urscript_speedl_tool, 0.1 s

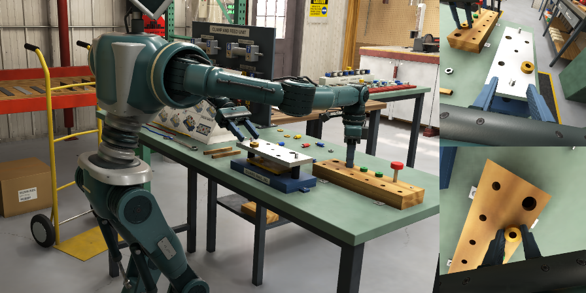R 411 453 1431, 1 100 -2, 23 2 97, 28. L 103 403 1520, 51 48 -71, -81 0 -58, 50. Base. Camera 506, 1 28 96, 100 -3 0

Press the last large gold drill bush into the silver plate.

speedl(in_tool([0.000, 0.000, 0.000, 0.00, 0.00, 0.00]), a=5) # right
rq_move(255) # right
speedl(in_tool([0.000, 0.000, 0.000, 0.00, 0.00, 0.00]), a=5) # left
rq_move(140) # left
set_base([0.000, 0.000, 0.00])
